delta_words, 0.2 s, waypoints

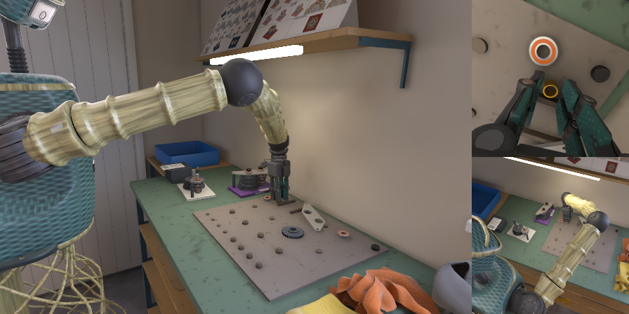R 180 456 1099, 4 100 -6, 83 0 56, 29. Base. Camera 499, 0 26 97, 100 0 0

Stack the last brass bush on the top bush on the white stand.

R down 6 cw 1 tipleft 1
